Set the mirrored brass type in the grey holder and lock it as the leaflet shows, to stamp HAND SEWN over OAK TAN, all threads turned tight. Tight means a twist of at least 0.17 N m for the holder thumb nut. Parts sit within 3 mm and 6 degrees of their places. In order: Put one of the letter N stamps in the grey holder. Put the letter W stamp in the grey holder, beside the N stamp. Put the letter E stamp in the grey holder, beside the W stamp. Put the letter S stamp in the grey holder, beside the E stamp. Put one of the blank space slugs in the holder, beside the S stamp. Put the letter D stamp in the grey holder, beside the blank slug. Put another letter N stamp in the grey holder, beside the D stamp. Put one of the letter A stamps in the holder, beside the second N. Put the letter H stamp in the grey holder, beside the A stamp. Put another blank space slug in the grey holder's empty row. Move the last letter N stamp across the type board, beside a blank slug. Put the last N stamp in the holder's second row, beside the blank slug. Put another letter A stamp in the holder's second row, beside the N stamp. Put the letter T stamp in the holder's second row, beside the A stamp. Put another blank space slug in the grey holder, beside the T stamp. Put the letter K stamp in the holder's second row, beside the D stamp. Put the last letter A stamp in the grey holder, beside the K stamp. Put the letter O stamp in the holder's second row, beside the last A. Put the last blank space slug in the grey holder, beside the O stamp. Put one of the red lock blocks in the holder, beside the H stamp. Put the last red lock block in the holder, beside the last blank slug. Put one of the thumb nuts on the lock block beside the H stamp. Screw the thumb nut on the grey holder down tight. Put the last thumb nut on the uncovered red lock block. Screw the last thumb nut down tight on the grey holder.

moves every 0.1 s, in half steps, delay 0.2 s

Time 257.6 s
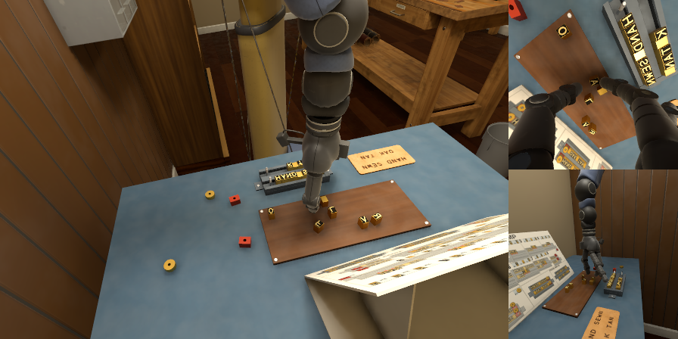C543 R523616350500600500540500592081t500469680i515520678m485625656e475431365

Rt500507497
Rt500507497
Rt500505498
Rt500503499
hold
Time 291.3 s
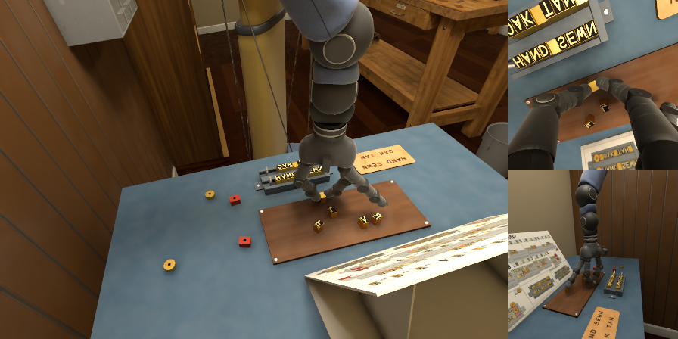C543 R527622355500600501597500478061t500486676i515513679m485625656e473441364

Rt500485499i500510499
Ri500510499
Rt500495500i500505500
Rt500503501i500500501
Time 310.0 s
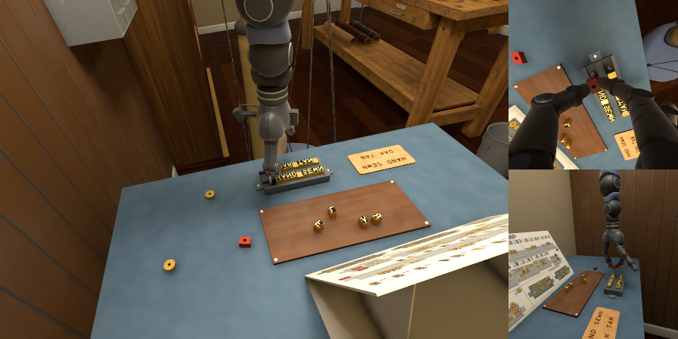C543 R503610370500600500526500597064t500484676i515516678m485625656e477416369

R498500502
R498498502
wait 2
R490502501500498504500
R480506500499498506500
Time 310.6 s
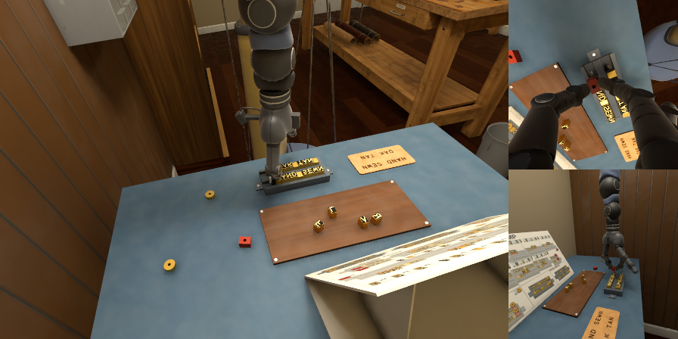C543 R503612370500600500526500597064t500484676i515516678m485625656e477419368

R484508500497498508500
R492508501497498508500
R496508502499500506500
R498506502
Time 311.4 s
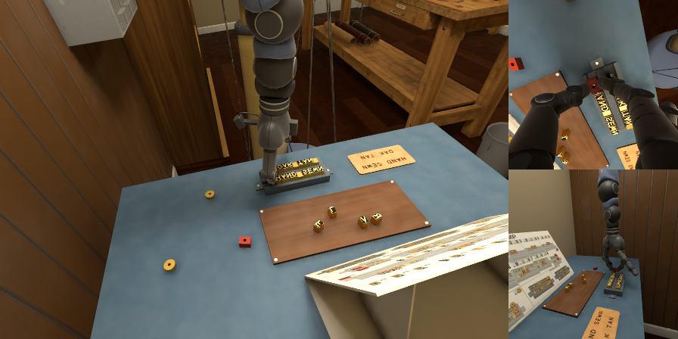C543 R499616370493600500524502597064t500484676i515516678m485625656e477423366

R500510502500500496500
R498512504501500492500
hold
R500500502498500496500
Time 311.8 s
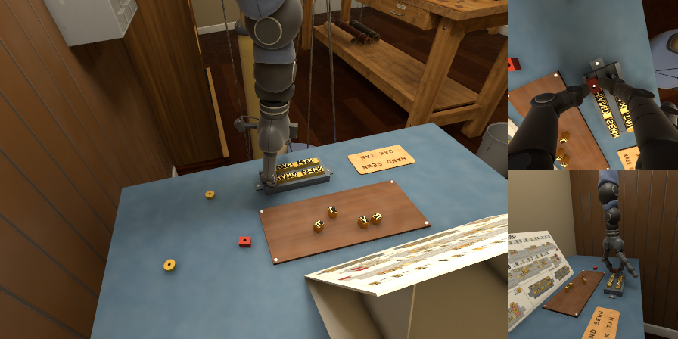C543 R499618370494600500524502597064t500484676i515516678m485625656e477425366

Rt500500501i500499500
R500500502i500498500
Rt500501502i500496500
Rt500503500i500495499
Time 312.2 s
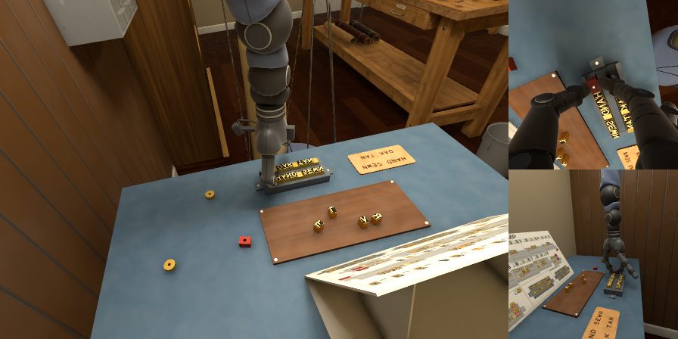C543 R499619370498600500524501597065t500484676i515516678m485625656e476425366

Rt500505499i500494499
Rt500506497i500493498
Rt500494499i500500499
Rt500487498i500503498
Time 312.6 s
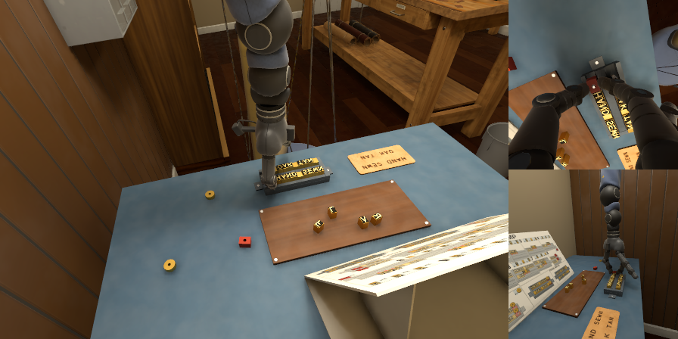C543 R499619370498600500524501597066t500482678i515516679m485625656e476426366

Rt500487498i500507498
Rt500490500i500511499
Rt500500501i500513501
Rt500503502i500514504
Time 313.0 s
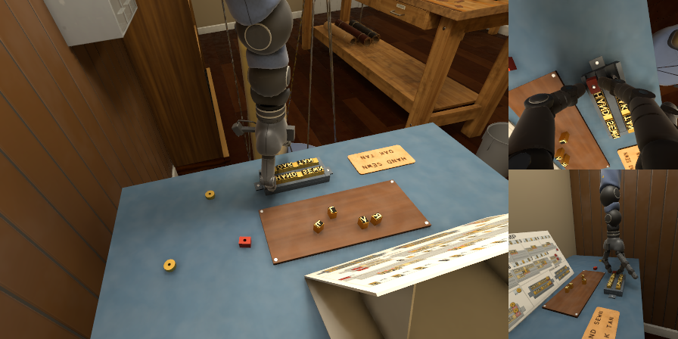C543 R499620370498600500524501597076t500473676i515517677m485625656e476426366

Rt500505501i500508504
Ri500501503
Ri500494502
Ri500491502
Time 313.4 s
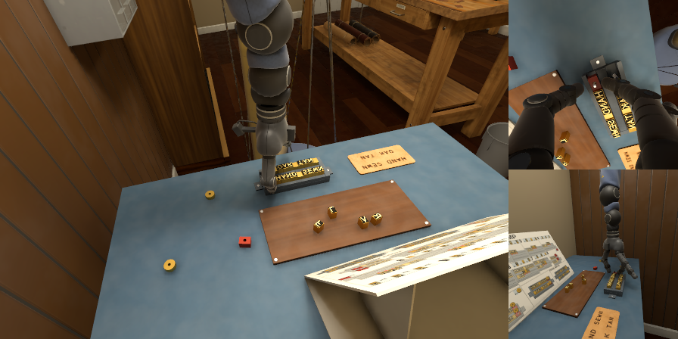C543 R500619369498600500524501597079t500473678i515524678m485625656e476426366

Ri500490501
Ri500492500
Ri500498499
R498498502i500504498
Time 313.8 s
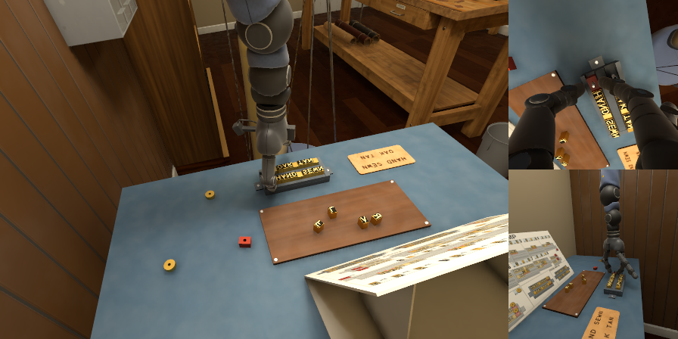C543 R499619370498600500525501597074t500474678i515516680m485625656e476426366

R498486500i500509498
R498472500i500509498
R497460494500502500500t500501500i500508500
R490458481500504500500t500503499i500502500
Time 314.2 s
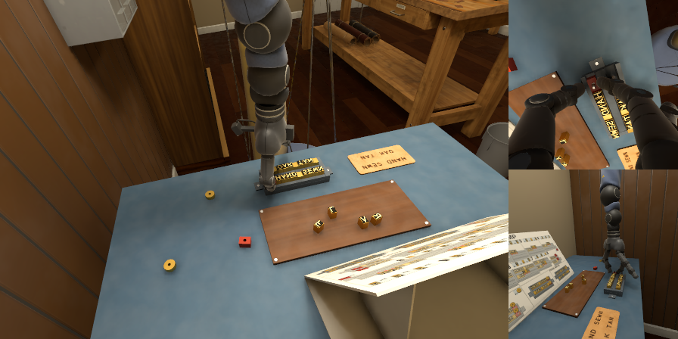C543 R499619370498600500524501597074t500474678i515516678m485625656e476425366

R481468455500508498500i500499501
R474484434500512498500i500498500
R467492420500514498500t500502500
R464498415500514498500t500501500
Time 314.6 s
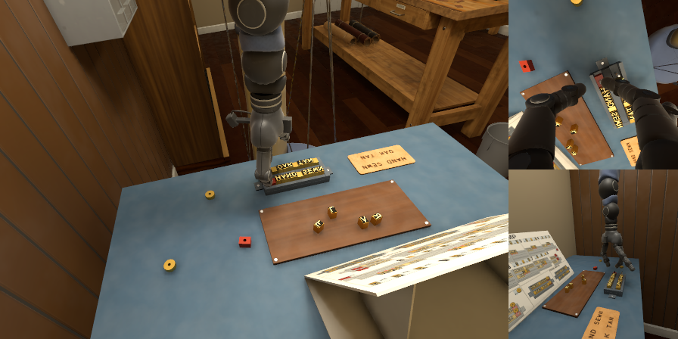C543 R497611364498600500528501596075t500476677i515522678m485625656e477416368

R464498415500514498500
R466500417498514500500
R469508424498512500500
R472516432498512500500
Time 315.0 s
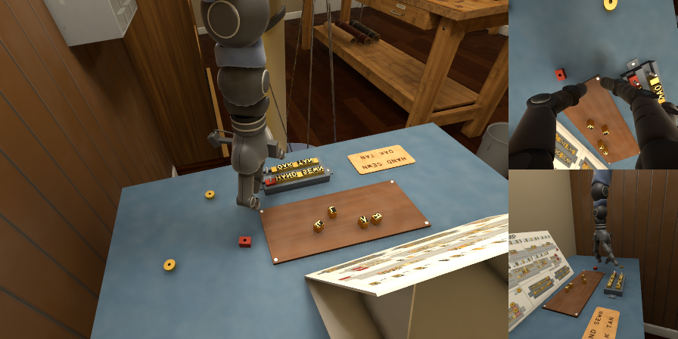C543 R489611346499600501538499593073t500478677i515521678m485625656e477416369

R481528457498508500500
R490536483
R497530496
R500516502
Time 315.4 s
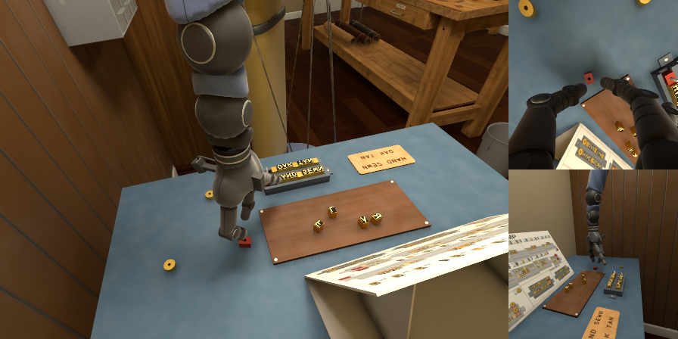C543 R484615331500600501545499589073t500478677i515521678m485625656e475423367

R500504504
hold
hold
hold
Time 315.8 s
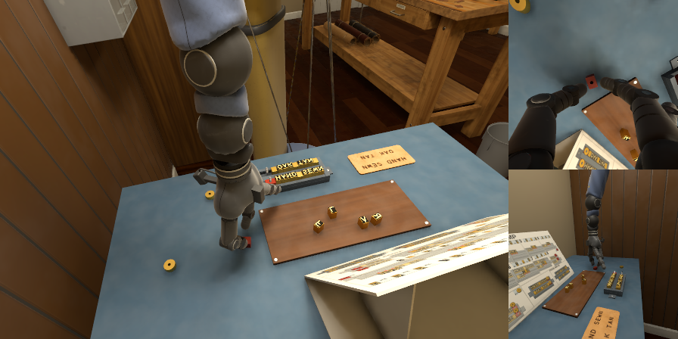C543 R483620330500600500545500589073t500478677i515521678m485625656e475427366

hold
R498500498
R499502494
R498504496
R500508502
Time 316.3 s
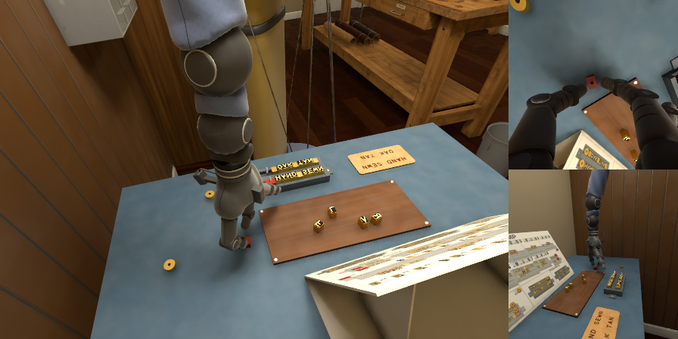C543 R483620330500600500545500589073t500478677i515521678m485625656e475428366

R500512504
R500514504
R500512502
R500508502
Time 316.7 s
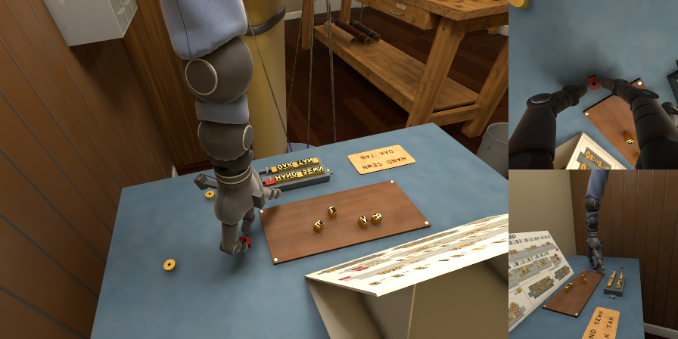C543 R483622329500600500545500589073t500478677i515521678m485625656e475430365

R498504502
hold
hold
hold
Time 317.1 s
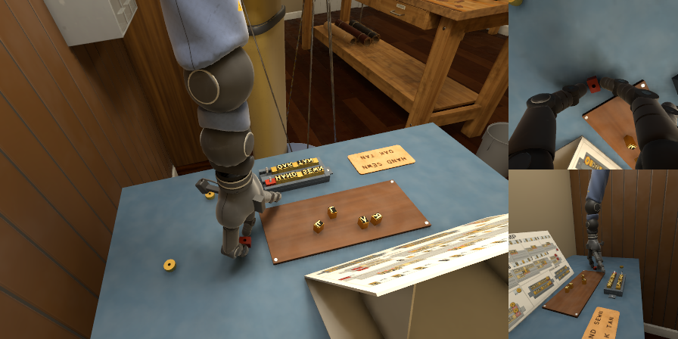C543 R483625329500600500545500589073t500478677i515521678m485625656e475433365

Rt500506500i500494500
R500498502
hold
Ri500497500
Rt500504499i500495500
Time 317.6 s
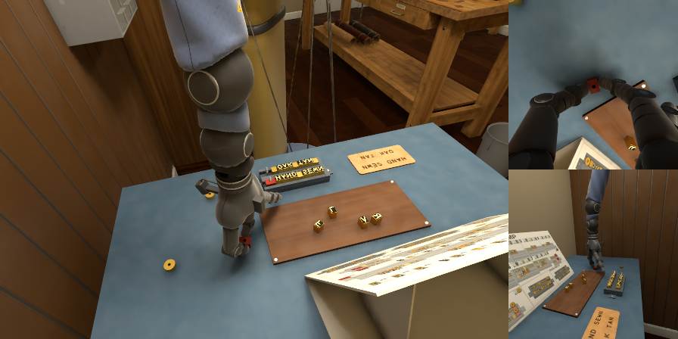C543 R483625329500600500545500589067t500482677i515517678m485625656e475433365

Rt500505498i500493499
Rt500506498i500491499
Rt500507497i500490497
Rt500507497i500489496
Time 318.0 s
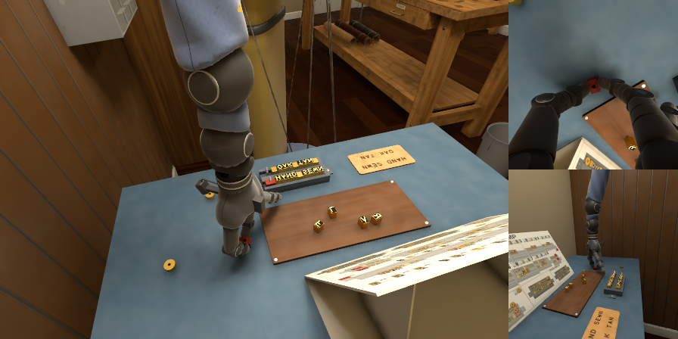C543 R483625329500600500545500589065t500483677i515516679m485625656e475433365

Rt500508497i500489495
hold
hold
R500484504
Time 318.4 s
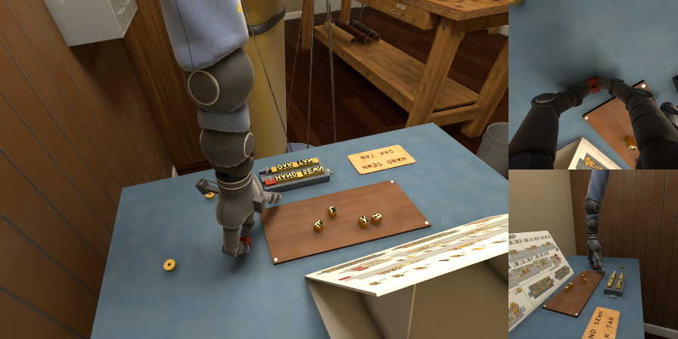C543 R483625329500600500545500589064t500484677i515515679m485625656e475433365

R500468504
R500452504
R503442510
R509442529500496500500
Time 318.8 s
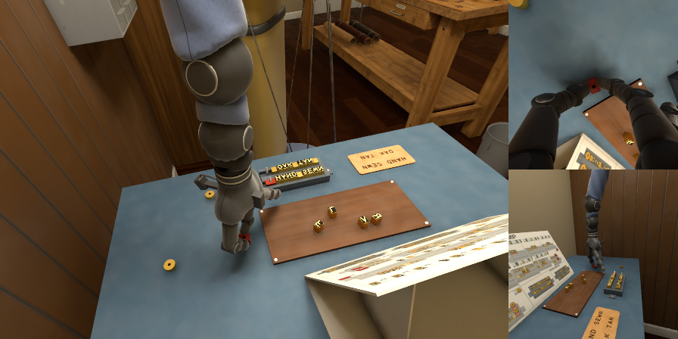C543 R483621329500600500545500589064t500484677i515515679m485625656e475430365

R516448552500494500500
R523464573502492500500
R530480588502490498500
R531492592500488498500
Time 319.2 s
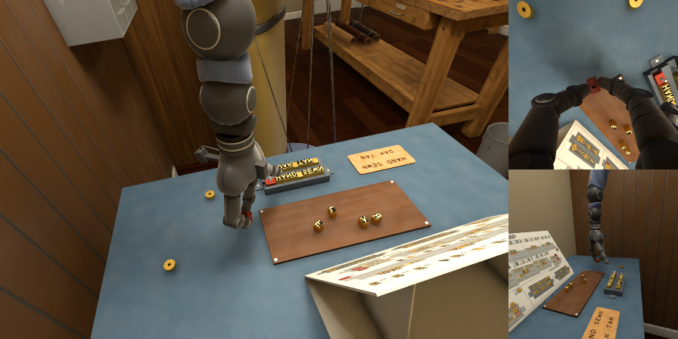C543 R486610337499600499543501590064t500484677i515515679m485625656e476418368

R531496594500488500500
R529496594502490500500
R529498594502490500500
R530498588500490498500
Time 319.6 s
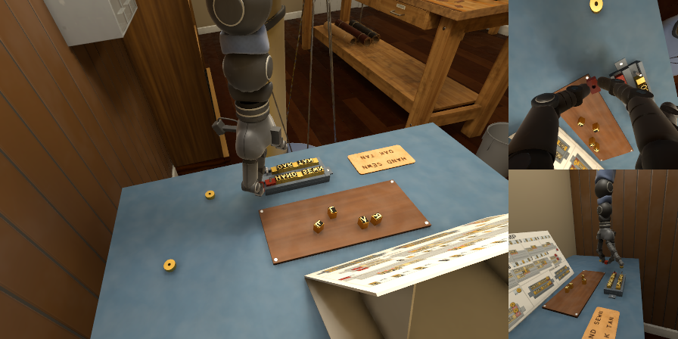C543 R493609357499600499535501594064t500484677i515515679m485625656e477414369

R527500578500490498500
R521504563502492500500
R514510548502494500500
R509512529
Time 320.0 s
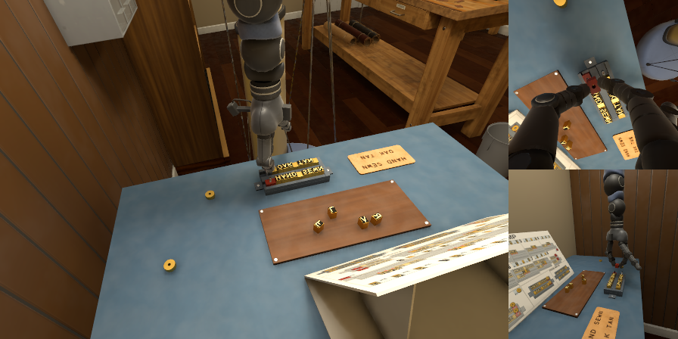C543 R499609375500600500528500596064t500484677i515515679m485625656e477414369

R503512510
R500506504
hold
hold
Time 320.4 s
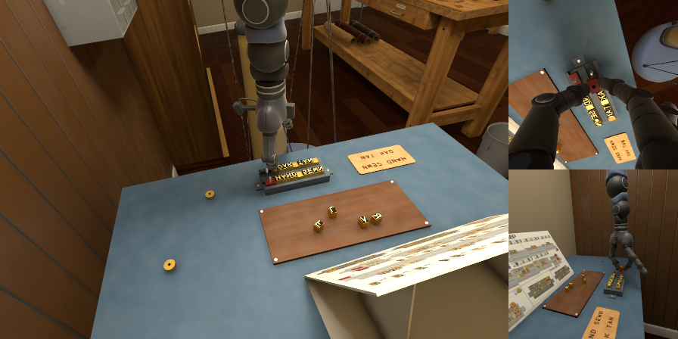C543 R501612379500600500526500597064t500484677i515515679m485625656e477418368

hold
R500498502
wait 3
R488500501498500504500
R478504499497498508500
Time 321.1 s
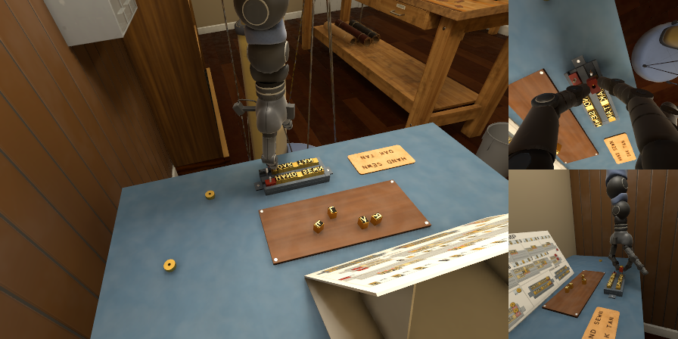C543 R501612379500600501526500597064t500484677i515515679m485625656e477419368

R482506500499498510500
R492508501499500508500
R498508502499500506500
R498508502
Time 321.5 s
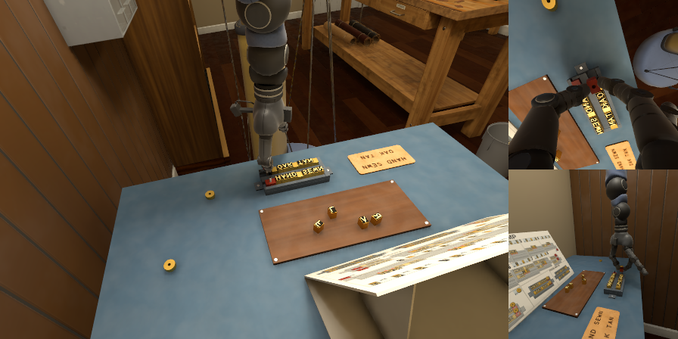C543 R498614379495600499525502597064t500484677i515515679m485625656e477420367

R496506502
R498506502
R498504502
R500506504
